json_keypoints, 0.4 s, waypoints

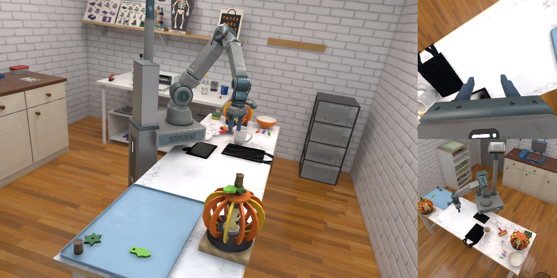R 164 -377 236, 0 -1 -100, -95 -32 0, 60. Base. Camera -706 -1449 738, 52 76 -38, 85 -52 11
{"arm": {"points": [164.0, -376.0, 356.2, 202.2, -364.7, 236.1, 126.4, -390.0, 236.2]}, "base": [0.0, 0.0, 0.000]}

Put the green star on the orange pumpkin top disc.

{"arm": {"points": [50.7, -478.3, 343.8, 90.2, -477.2, 223.7, 10.6, -483.9, 224.0]}, "base": [-0.1, 0.0, 0.000]}
